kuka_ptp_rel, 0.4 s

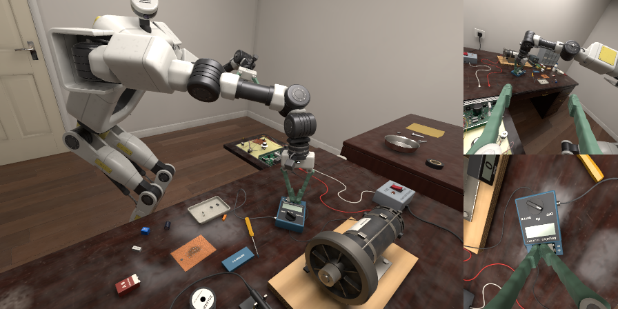R joints 125 7 -139 18 -66 36 35, 810 -396 42, 12 -13 -98, -97 20 -14, 0. L joints 81 43 -25 106 -64 26 -108, 581 122 287, 7 -98 -21, -97 -11 23, 124. Torso joints 328. Camera 646 -1062 540, -8 88 -48, 99 13 6

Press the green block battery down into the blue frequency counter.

R: PTP_REL {A1 -0.48, A2 -0.29, A3 -1.94, A4 -0.21, A5 1.56, A6 1.55, A7 1.46}
L: PTP_REL {A1 0.13, A2 -0.09, A3 -0.12, A4 -0.19, A5 -0.05, A6 -0.03, A7 -0.06}
